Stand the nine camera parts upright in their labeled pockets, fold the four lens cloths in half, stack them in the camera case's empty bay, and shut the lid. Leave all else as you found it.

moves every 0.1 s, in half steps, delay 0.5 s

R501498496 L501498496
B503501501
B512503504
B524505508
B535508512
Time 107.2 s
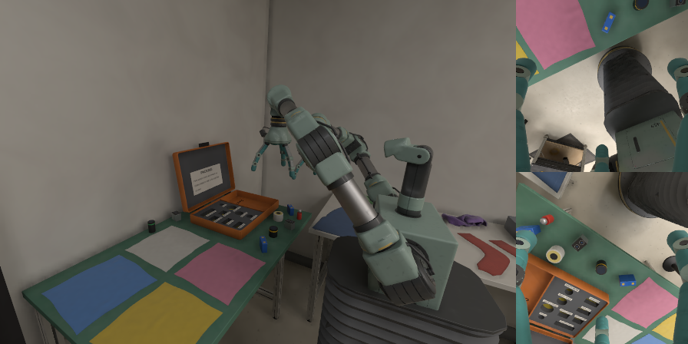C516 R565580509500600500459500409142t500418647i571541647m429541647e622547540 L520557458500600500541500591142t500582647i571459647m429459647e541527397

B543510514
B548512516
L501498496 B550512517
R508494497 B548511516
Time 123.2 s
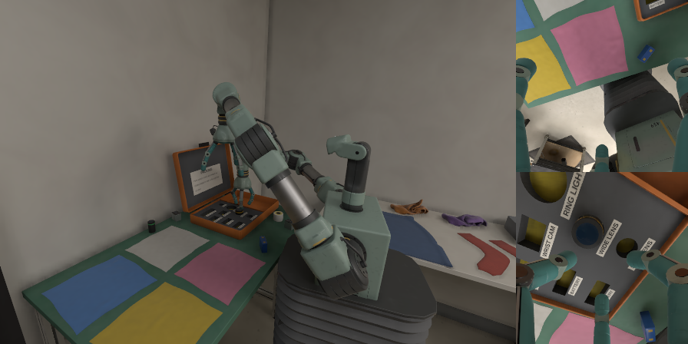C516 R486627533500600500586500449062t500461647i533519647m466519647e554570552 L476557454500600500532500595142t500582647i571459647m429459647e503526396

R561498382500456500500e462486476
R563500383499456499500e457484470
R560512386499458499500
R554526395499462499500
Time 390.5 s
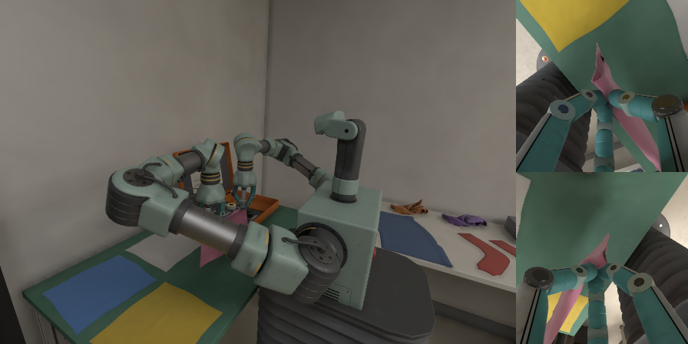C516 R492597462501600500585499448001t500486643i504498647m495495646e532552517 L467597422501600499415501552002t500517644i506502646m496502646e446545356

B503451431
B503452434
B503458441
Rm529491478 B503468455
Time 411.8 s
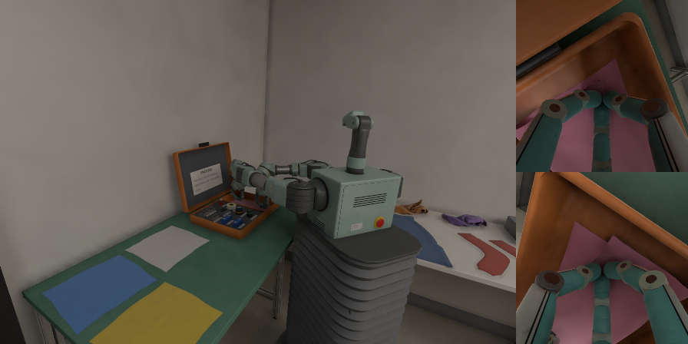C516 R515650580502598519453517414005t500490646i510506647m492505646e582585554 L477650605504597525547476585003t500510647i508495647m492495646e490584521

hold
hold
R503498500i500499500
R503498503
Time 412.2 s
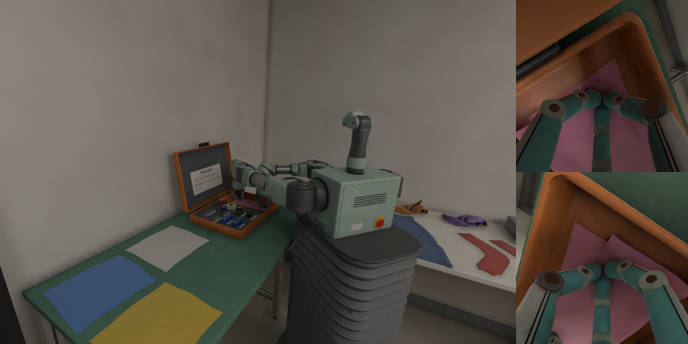C516 R515650581502598519452517414005t500490646i510506647m492505646e583585554 L477650605504597525547476585004t500510647i508495647m492495646e490584521

R504498504
R506498505 Lm496498502
R507498507
R509498508i500501499
R509498508 Lm495498502
R509498505
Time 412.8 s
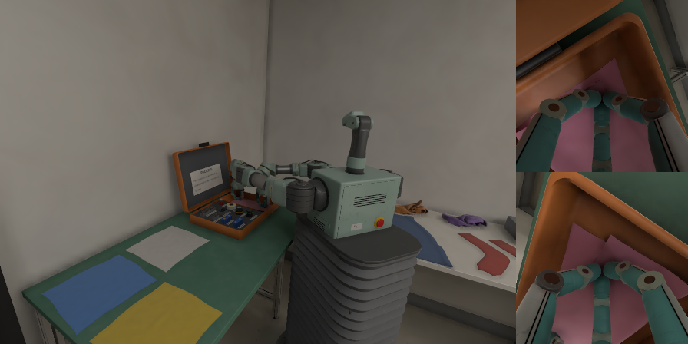C516 R516650582502598519452518414004t500490646i509505647m492505646e583585555 L477650605504597525547476585004t500510647i509495647m492495647e490584521

R509496505
hold
R506496503
Ri500499500
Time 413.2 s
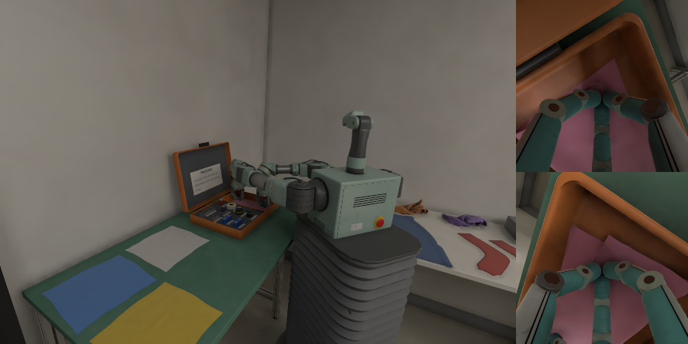C516 R516650583502598519453518414004t500490646i509505647m492505646e583585555 L477650605504597525547476585004t500510647i509495647m492495647e490584521

Lm496497502
hold
hold
hold
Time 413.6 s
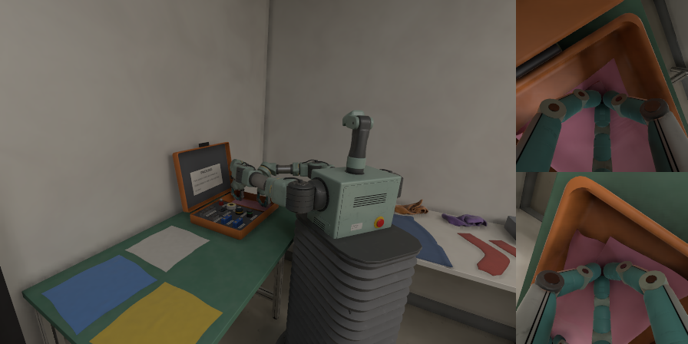C516 R517650584502598519452518414004t500490646i509506646m492505646e584585555 L477650605504597525547476585004t500510647i509495647m491495647e490584521

R503498494 L503498491
R500498492 L501500490
R497498486 L500498489
R495496485 L498498487
R492498482 L495498485
R491498481 L494498483m497496502
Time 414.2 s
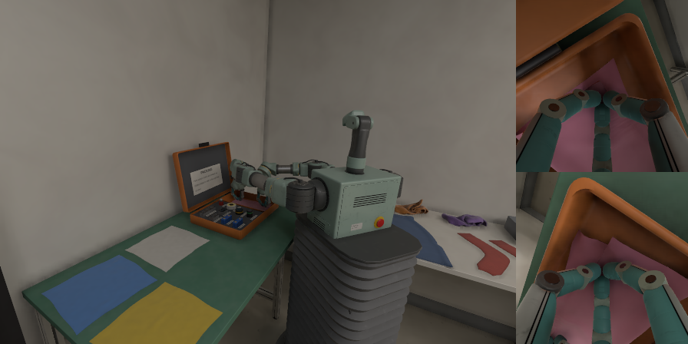C516 R517650585502598519452518414004t500490646i509505646m492505646e584585555 L477650605504597525547476585004t500510647i509495647m491495647e490584521

R491498478 L492498482
R489498476 L494500480
R489498473 L494500480m498496501
R488498475 L492500482
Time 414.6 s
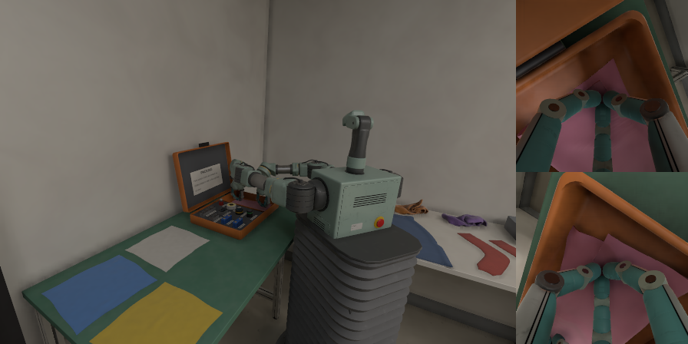C516 R516650583502598519453518414004t500490646i509505646m492505646e583585555 L476650604504597525547476585004t500510647i509495647m490496647e489584520

R489498476 L492498482
R491498478 L492498485m498496502
R492498479 L495498485
R494496480 L497498486
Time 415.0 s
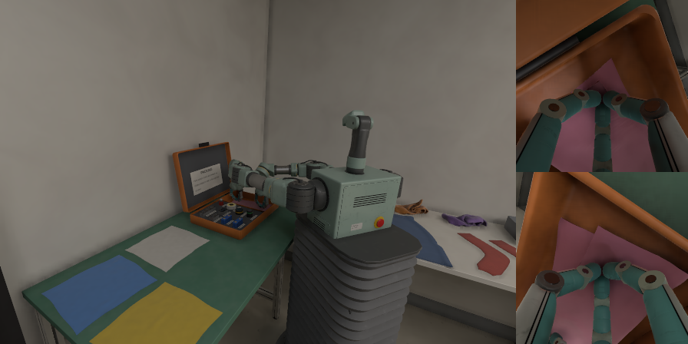C516 R514650580502598519453518414004t500490646i509505646m492505646e581585553 L475650602504597525547476585005t500510647i509495647m490495647e486583518

R495496485 L495500487m499497502
R497498489i499501500 L497500489
R498498493
R501498496
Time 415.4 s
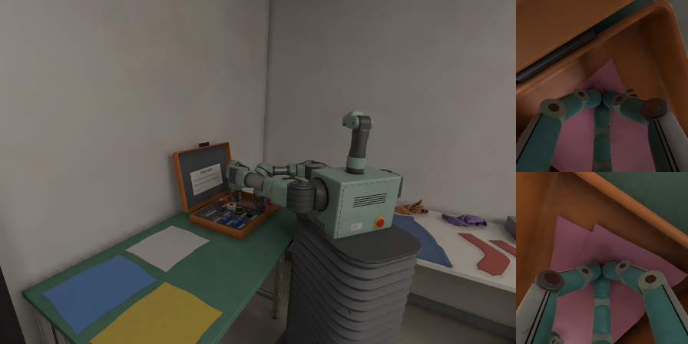C516 R511650576502598519452518414004t500490646i509504646m492505646e579585551 L473650600504597525547476585005t500510647i509495647m490495646e483583515

hold
Ri501500500
Ri501500501
hold
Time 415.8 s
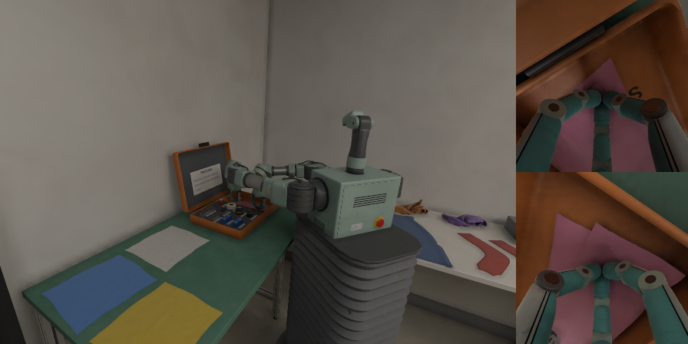C516 R510650574502598519452518414004t500490646i509505646m492505646e578585550 L472650599504597526547476585004t500510647i509495647m491495647e481583514

R504496498 L501498496
R506492497 L504494496
R507488496 L505488494
R507482496 L505484494m497497501
R508482497 L507482496
Lm500501499
Lm502503499
hold
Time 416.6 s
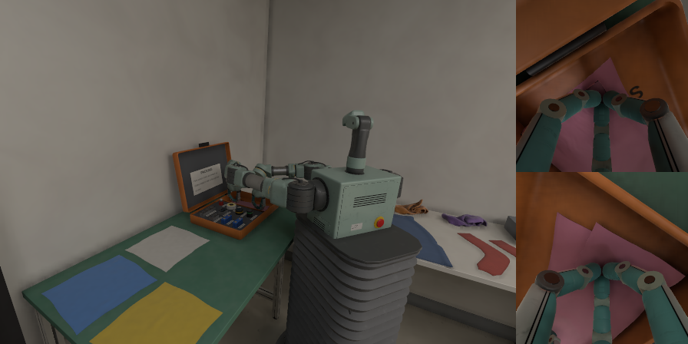C516 R509650573502598519453518414004t500490646i509505647m492505646e577585549 L472650598504597525547476585004t500510647i509495647m492494647e481583514

hold
hold
hold
hold
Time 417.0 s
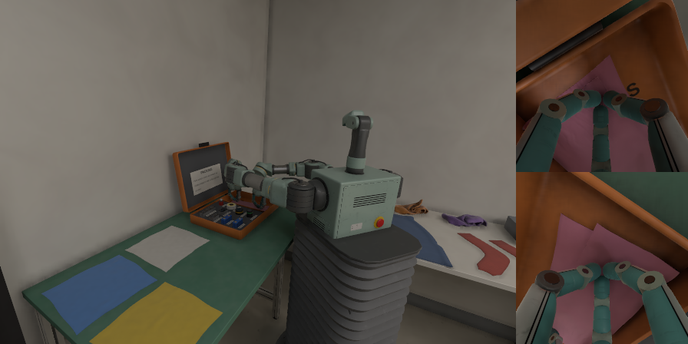C516 R510647573502598519453518414004t500490646i509505647m492505646e578583550 L472648598504597525547476585006t500510647i509495647m490493647e480581513

L503496497
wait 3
R506496503501500499500t500496500i504502499m496503500 L506496500t500504500i503498500m496498500
R509496505503498497500t500487500i511506499m489507500 L509494503500500497500t500512500i511493500m489494500
R510494512504498496500t500485500i513508500m487508500 L510494504t500515500i513492500m487492500
R513494515504496496500 L513494504501500496500m490494500
R513494518505496494500 L514494505
R515494519505496494500 L513494507501500496500
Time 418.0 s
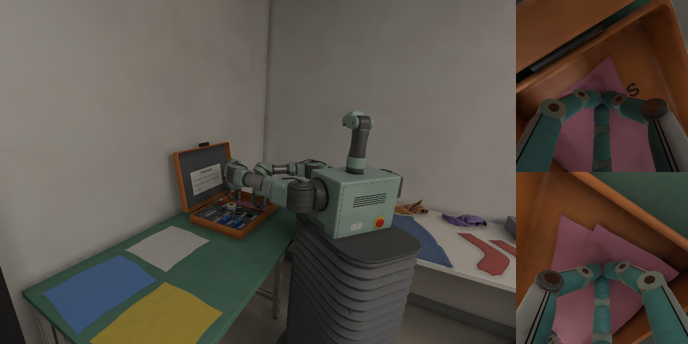C516 R510648573502598519453518414004t500490646i509505647m492505646e579583550 L472648598504597525547476585004t500510647i509495647m491495647e480581513

R515494522507496493500 L514494508500500494500
R516494526508496491500 L514494508500498494500
R516494526508496491500 L517494511500498494500
R518494525508496491500 L517494511500498494500
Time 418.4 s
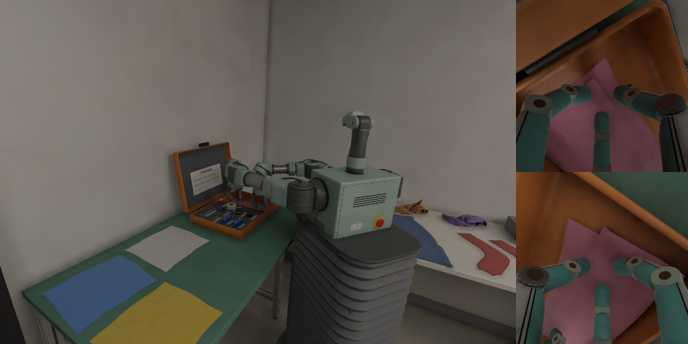C516 R511647575504598520454520414031t500476646i520512646m480512646e578582550 L473647599506597525546475585031t500525647i520488647m480488647e481581514

R518496525508496491500 L517496514501500493500
R518500525507496493500 L520498513501500493500
R515506519 L519506512
R513512512503498497500 L516510507
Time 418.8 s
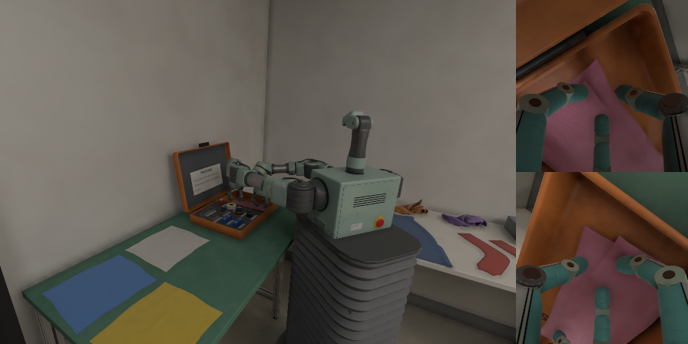C516 R513647579508597524457525413035t500474646i522513647m478513646e577582549 L475647601509596526545473585036t500526647i522487647m478487647e484582517

R510514507 L511512502
R509512503 L510510498
R507508501 L507506496
L508504494
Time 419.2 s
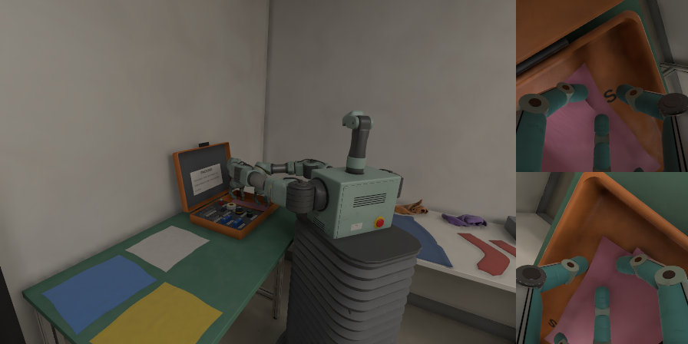C516 R515646584512595528460531414036t500474646i522513647m478513646e576582548 L477647604512596526544471585036t500526647i522487647m478487647e489583521

L507500493
Lm499500500
hold
Rm499500501
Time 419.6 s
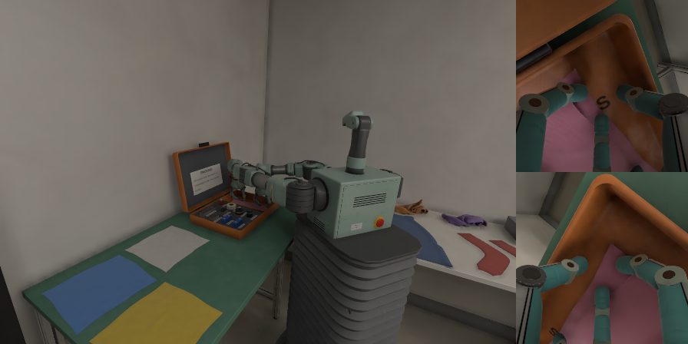C516 R516649586514595529462532414036t500474646i522513647m478513646e576583548 L479649606513596526543471585036t500526647i522487647m478487647e494585524

Ri501501501
hold
Ri502501501m499501501 Lm498499501
hold
Li501499501m498498501
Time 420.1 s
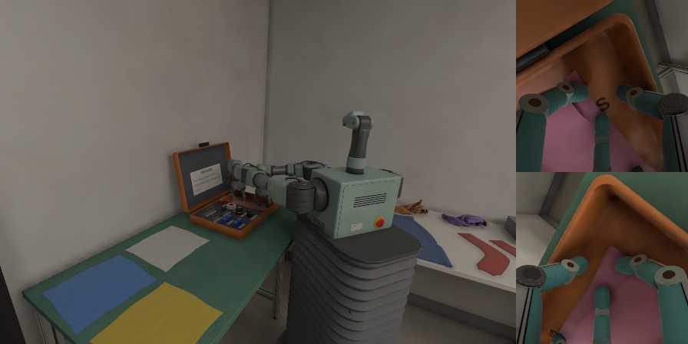C516 R517649587513595530462532414035t500474646i522513646m478513646e576584547 L479650606513596526543471585035t500526647i522487646m478488646e496586525

Rm499501501
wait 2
Rm499502500
Li501499500
Ri502502500
R506502497
hold
Ri502501501 Lm497499501
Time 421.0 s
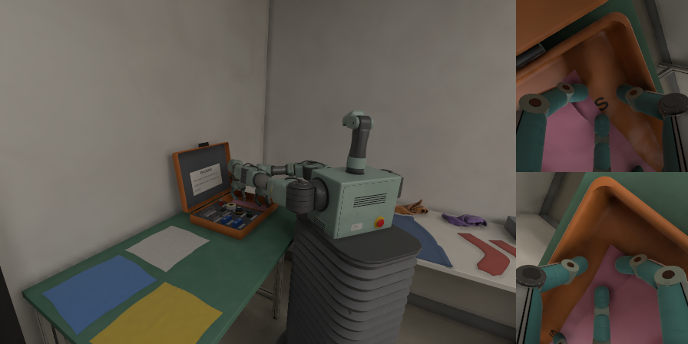C516 R517649587513595530462532414035t500474646i522513647m478512647e576584547 L479649606513596526543471585036t500526647i522487647m478487646e496586525

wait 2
Rm499502501
Ri503501501
Li500499501
Lm497498501
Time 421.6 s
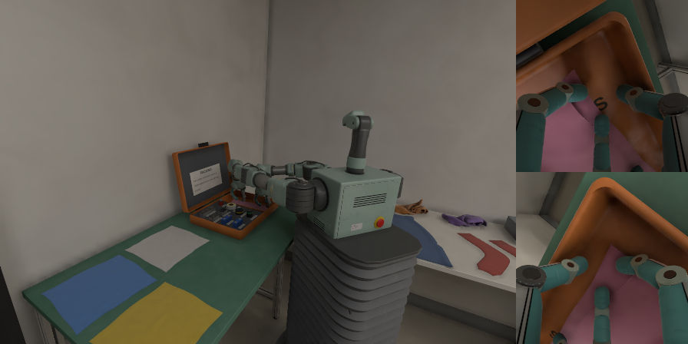C516 R517649587513595530462532414036t500474646i522513646m478513646e576584547 L479650606513596526543471585036t500526647i523487646m478487646e496586525

hold
Ri503502502m499501502
hold
Lm498499501
Rm498502501
Li501500500
hold
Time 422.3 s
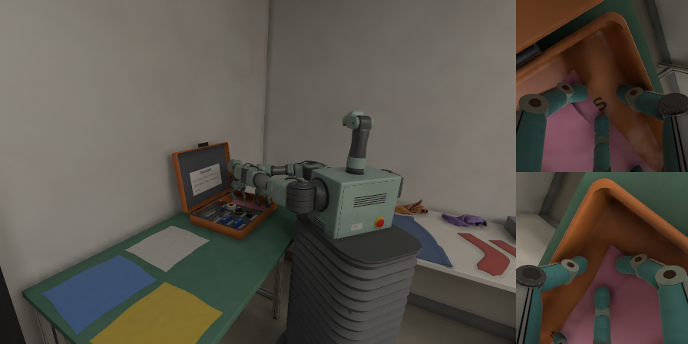C516 R516649587513595530462532414036t500474646i522513646m478513646e576584547 L479649606513596526543471585036t500526647i522487647m477487647e496586525

hold
hold
Lm498499501
Rm498502500
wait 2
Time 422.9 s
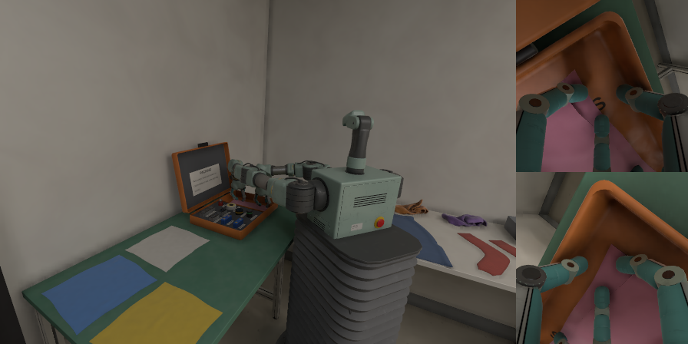C516 R516649587513595530462532414036t500474646i522513647m478513647e576584547 L479649606513596526543471585036t500526647i522487647m477487647e496586525

Ri503502501
hold
Rm499501501
Ri504502501
hold
Lm498500501
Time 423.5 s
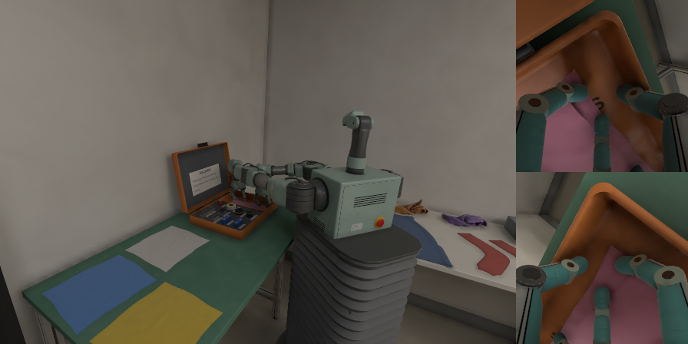C516 R517649587513595530462532414036t500474646i522513647m477513646e576584547 L479649606513596526543471585036t500526646i523487647m477487647e496586525

Rm499501501
hold
Ri504502501
Rm499501501
hold
Lt500501501m499499501
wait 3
Rm499502501 Lt500502500m498498500
Ri503502501
hold
hold
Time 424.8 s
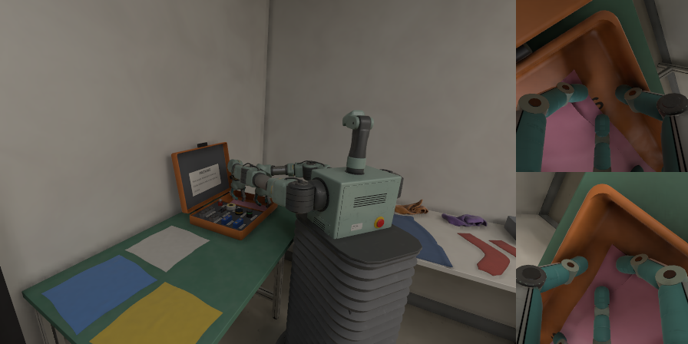C516 R516649587513595530462532414036t500474646i523513646m478513647e576584547 L479649606513596526543471585035t500525647i523487647m478487647e496586525

R506502497 L505500494t500503501
R504502493 L504500493
R503502491 L505500491m499499501
R502502489 L505500488t500503501
R500502489i502502501 L504500487
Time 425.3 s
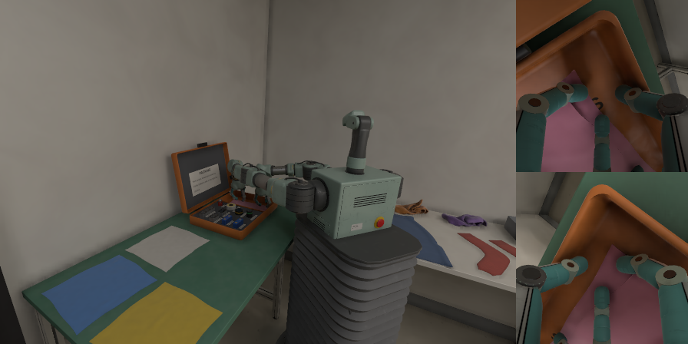C516 R516649587513595530462532414036t500474646i523513646m478513647e576584547 L479649606513596526543471585035t500525646i522487647m477487646e496586525

R501502487 L504500487
R500502489m498503500 L504500487t500502500m499498501
R502502489 L502500489
Rm498504500 Li501498501
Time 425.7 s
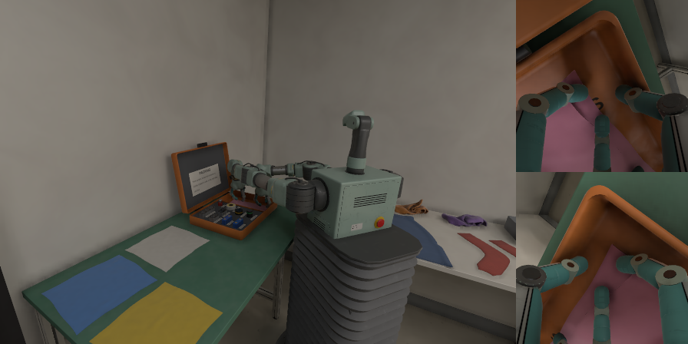C516 R516649586513595530462533414036t500474646i523513646m478512647e576584547 L478650606513596526543471585035t500525647i522487646m477487646e496586525

Rm498503501 Lt500499500m499497501
R504500496i501503501m498503501
Lt500498499
Ri501503501
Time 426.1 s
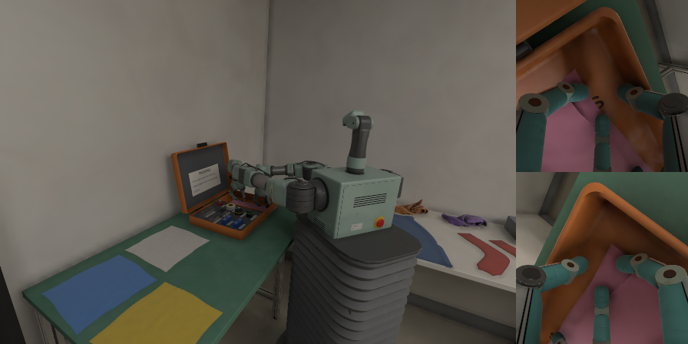C516 R516649585513595530462533414036t500474646i523512646m478512646e575584547 L478650605513596526543471585036t500528647i523488646m478488646e493585523

Ri501503502m498503502 L505500491t500499500i501498500m498498501
hold
Lm498498501
Ri502503501m499502501
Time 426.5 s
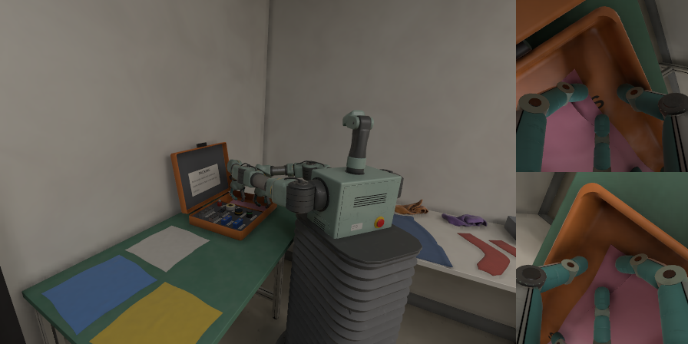C516 R516649585513595530462533414036t500474646i523512646m477513646e575584547 L478649605513596526543471585036t500527647i523487647m478487647e492585523

Li500499500
Rm499501501
hold
Ri503503501 Lm497499501
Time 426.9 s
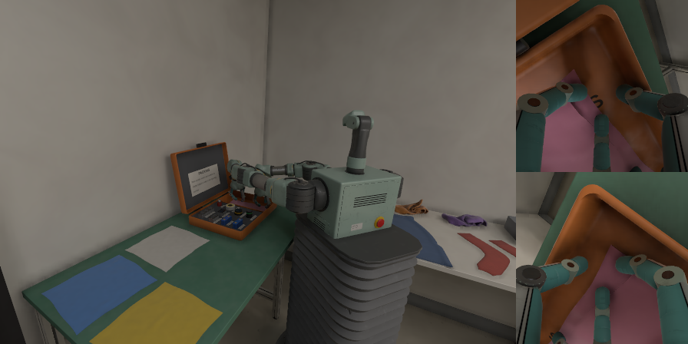C516 R515649585513595530462533414036t500474646i522513647m477514647e575584547 L478649605513596526543471585036t500526647i523487647m478487647e492585522

Li499500501
hold
Ri503502500m499501500 Lt500501500m497499501
hold
Rm499500500 Li501500500
hold
Li501500500
